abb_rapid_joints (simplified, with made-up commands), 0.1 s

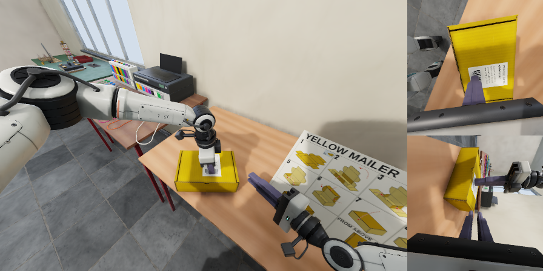R joints 47 73 -106 128 109 43 -142, 425 -167 119, 83 52 -20, 20 6 98, 13. L joints 99 10 -115 85 -75 60 -19, 466 -17 98, 0 -14 -99, 100 2 0, 0. Torso joints 398. Base. Camera 154 3 573, 74 3 -67, 4 -100 0
T_ROB_R: MoveAbsJ [47.1,72.8,-106.4,128.0,108.9,43.4,-141.7], v10, fine, tool0;
T_ROB_R: g_MoveTo 13.2;
T_ROB_L: MoveAbsJ [99.4,10.0,-115.2,85.4,-75.3,60.0,-19.1], v10, fine, tool0;
T_ROB_L: g_MoveTo 0.0;
Set_torso [397.9];
Set_base [0.0,0.0,0.0];

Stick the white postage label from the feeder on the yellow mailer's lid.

T_ROB_R: MoveAbsJ [48.7,78.3,-105.0,127.7,104.6,38.9,-134.8], v300, fine, tool0;
T_ROB_R: g_MoveTo 50.2;
T_ROB_L: MoveAbsJ [102.4,12.3,-113.4,87.9,-73.6,62.6,-19.3], v150, fine, tool0;
T_ROB_L: g_MoveTo 40.0;
Set_base [0.1,0.0,0.0];
